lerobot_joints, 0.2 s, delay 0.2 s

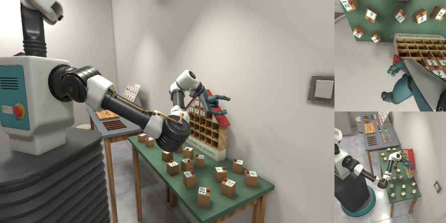R joints 19 58 111 16 -96 -92, 451 -611 316, 31 -95 -10, 28 19 -94, 52, tips 14 13 125, 23 80 126, 6 81 125, -10 40 66, -21 39 59. Torso joints 284. Base. Camera -443 -651 506, 91 34 -24, 34 -94 -2
{"j1.pos": 18.7, "j2.pos": 57.8, "j3.pos": 110.8, "j4.pos": 15.9, "j5.pos": -95.6, "j6.pos": -91.7, "grip.pos": 54, "thumb_x.pos": 14.3, "thumb_y.pos": 13.1, "thumb_z.pos": 124.9, "index_x.pos": 23.3, "index_y.pos": 80.0, "index_z.pos": 125.8, "middle_x.pos": 6.3, "middle_y.pos": 80.6, "middle_z.pos": 125.4, "ring_x.pos": -10.1, "ring_y.pos": 40.1, "ring_z.pos": 66.1, "little_x.pos": -21.5, "little_y.pos": 38.9, "little_z.pos": 59.4, "t1.pos": 284.2, "forward.pos": 0.0, "left.pos": 0.0, "turn_left.pos": 0.0}

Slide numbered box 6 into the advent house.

{"j1.pos": 25.2, "j2.pos": 65.8, "j3.pos": 103.7, "j4.pos": 44.2, "j5.pos": -90.5, "j6.pos": -81.1, "grip.pos": 55, "thumb_x.pos": 14.4, "thumb_y.pos": 12.9, "thumb_z.pos": 124.9, "index_x.pos": 23.2, "index_y.pos": 80.1, "index_z.pos": 125.8, "middle_x.pos": 6.3, "middle_y.pos": 81.1, "middle_z.pos": 125.4, "ring_x.pos": -10.2, "ring_y.pos": 40.2, "ring_z.pos": 65.4, "little_x.pos": -21.0, "little_y.pos": 39.0, "little_z.pos": 59.1, "t1.pos": 284.2, "forward.pos": -0.1, "left.pos": -0.1, "turn_left.pos": 0.0}
